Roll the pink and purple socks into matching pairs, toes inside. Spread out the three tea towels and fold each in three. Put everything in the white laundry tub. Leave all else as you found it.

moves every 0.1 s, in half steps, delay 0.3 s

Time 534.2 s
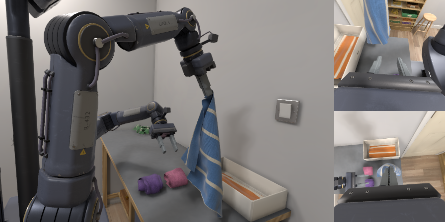C509 R533510407545586522545500411002e459486336 L505573440534564431411500455044e416558509

hold
hold
hold
hold
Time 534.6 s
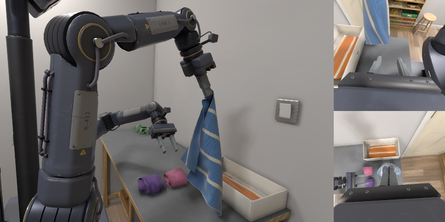C509 R533510407545586522545500411002e459486336 L505573440534564431411500455044e416558509

hold
hold
hold
hold
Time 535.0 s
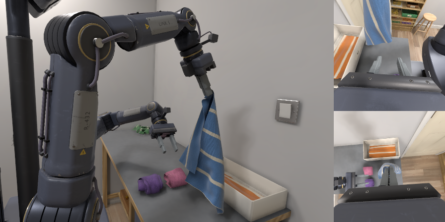C509 R533510407545586522545500411002e459486336 L505573440534564431411500455044e416558509

hold
hold
R498498496502504501500
R498498496503508502500
